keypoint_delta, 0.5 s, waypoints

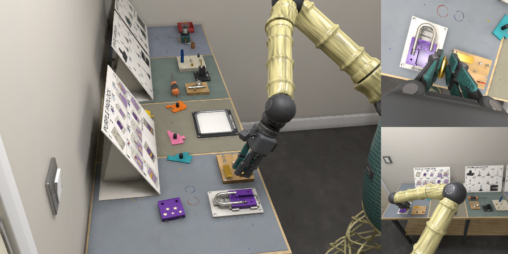R 157 847 1022, -42 91 -5, -12 0 99, 17. Base. Camera 930, 0 56 83, 100 1 0

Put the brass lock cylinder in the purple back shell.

R497512436499501506501501492 B500500500
